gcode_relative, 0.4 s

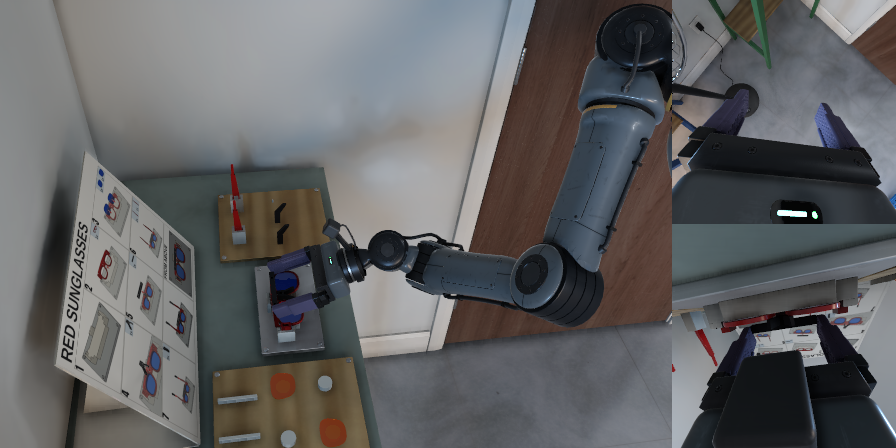R 388 -609 881, 67 -66 -34, 70 71 0, 89. L 476 46 945, -10 -51 -85, -97 25 -3, 94. Base. Camera 951 -109 1811, -58 -40 -71, -60 80 4

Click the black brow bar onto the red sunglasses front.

T1 G91 G1 X-0.1 Y0.1 Z-2.3 A-1.1 B-1.2 C0.0 S78.8
